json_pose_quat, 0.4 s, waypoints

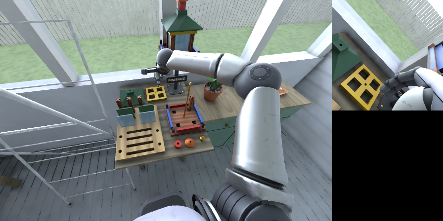R 637 -117 1037, 0 8 -100, 100 -8 0, 32, tips 13 17 105, 20 61 106, 6 62 105, -8 34 56. Base. Head -15 51. Camera 125 -22 1440, 61 -17 -78, -27 -96 0
{"arm": {"position": [0.637, -0.117, 1.037], "rotation": [0.030, -0.735, -0.677, -0.029], "gripper": 0.032, "thumb": [0.013, 0.017, 0.105], "index": [0.020, 0.061, 0.106], "middle": [0.006, 0.062, 0.105], "ring": [-0.008, 0.034, 0.056]}, "base": [0.000, 0.000, 0.000], "head": [-0.269, 0.890]}

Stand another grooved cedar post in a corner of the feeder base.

{"arm": {"position": [0.651, -0.008, 0.973], "rotation": [0.000, -0.732, -0.682, -0.002], "thumb": [0.013, 0.016, 0.105], "index": [0.020, 0.062, 0.106], "middle": [0.007, 0.062, 0.105]}}
